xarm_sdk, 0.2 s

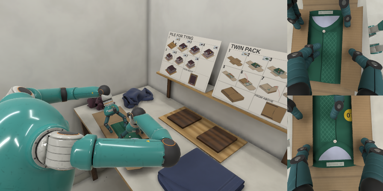R 472 -66 54, 15 45 -88, 97 -25 4, 126, tips 0 -75 145, 12 73 146, -12 72 146. L 452 27 67, -3 -48 -88, -96 27 -11, 73, tips 0 44 144, 12 -43 146, -12 -48 147. Base. Camera -79 -715 757, 63 62 -47, 70 -72 -1
right.set_servo_cartesian([472.3, -66.5, 53.8, 177.4, -28.2, 76.5])
right.set_gripper_position(850)
right.move_thumb(0.0, -75.1, 145.2)
right.move_index(11.5, 73.4, 146.1)
right.move_middle(-11.5, 72.4, 146.2)
left.set_servo_cartesian([452.5, 26.7, 67.4, -172.6, -28.0, -109.2])
left.set_gripper_position(489)
left.move_thumb(0.0, 44.0, 144.4)
left.move_index(11.5, -43.2, 145.5)
left.move_middle(-11.5, -48.2, 146.5)
base.move(0.0, 0.0, 0.0)

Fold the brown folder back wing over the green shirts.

right.set_servo_cartesian([472.2, -66.0, 51.3, 177.6, -28.1, 76.5])
right.move_thumb(0.0, -73.7, 145.8)
right.move_index(11.5, 73.3, 146.1)
right.move_middle(-11.5, 70.3, 148.2)
left.set_servo_cartesian([420.7, 35.8, 66.5, -166.3, -27.9, -112.1])
left.set_gripper_position(474)
left.move_thumb(0.0, 43.9, 144.5)
left.move_index(11.5, -43.1, 145.6)
left.move_middle(-11.5, -43.2, 145.5)
